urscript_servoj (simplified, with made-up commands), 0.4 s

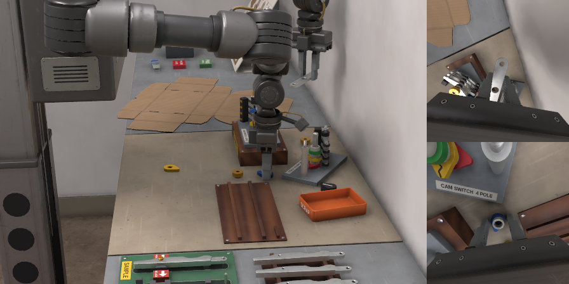R joints 85 -2 -115 85 -65 -3 8, 475 -7 13, -1 0 -100, -18 -98 0, 40. L joints 109 18 -128 79 -63 24 24, 615 231 187, 0 0 -100, 81 -58 0, 23. Torso joints 761. Base. Camera 264 -1599 730, 5 93 -37, 100 -6 -2
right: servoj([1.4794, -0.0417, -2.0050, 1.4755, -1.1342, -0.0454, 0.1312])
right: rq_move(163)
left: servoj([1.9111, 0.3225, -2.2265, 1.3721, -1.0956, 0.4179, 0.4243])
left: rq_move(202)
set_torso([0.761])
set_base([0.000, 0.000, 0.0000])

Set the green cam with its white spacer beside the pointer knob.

right: servoj([1.4974, -0.0351, -1.9909, 1.5007, -1.1487, -0.0391, 0.1469])
left: servoj([1.9120, 0.3233, -2.2259, 1.3734, -1.0959, 0.4185, 0.4247])
left: rq_move(225)
set_base([0.000, 0.000, 0.0002])
